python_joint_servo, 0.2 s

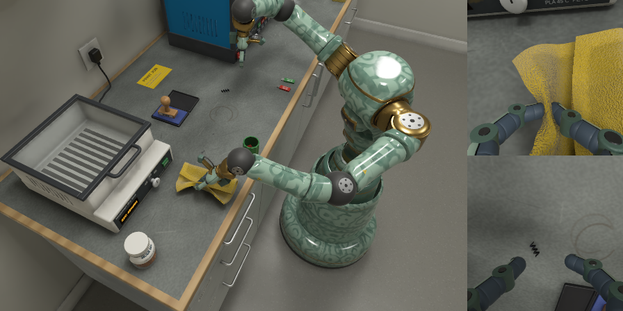R joints 139 55 -100 95 114 -110 -22, 399 -239 1001, 0 -1 -100, 44 90 0, 26, tips 0 -19 96, 0 18 96. L joints 93 24 -63 62 68 -65 77, 645 88 889, 60 -31 -74, -65 -72 -23, 0, tips 0 6 94, 0 -4 93. Torso joints 210. Camera 699 569 1629, -19 -58 -79, -95 32 -1
right.servo_j([2.434, 0.962, -1.748, 1.657, 1.989, -1.916, -0.379])
right.gripper.move(0.026)
right.move_thumb(0.000, -0.019, 0.096)
right.move_index(0.000, 0.018, 0.096)
left.servo_j([1.626, 0.415, -1.107, 1.077, 1.178, -1.130, 1.346])
left.gripper.move(0.000)
left.move_thumb(0.000, 0.006, 0.094)
left.move_index(0.000, -0.004, 0.093)
torso.move(0.210)

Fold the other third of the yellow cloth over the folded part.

right.move_thumb(0.000, -0.018, 0.096)
right.move_index(0.000, 0.019, 0.096)
left.servo_j([1.663, 0.414, -1.174, 1.186, 1.042, -1.180, 1.447])
left.move_thumb(0.000, -0.017, 0.076)
left.move_index(0.000, 0.025, 0.065)
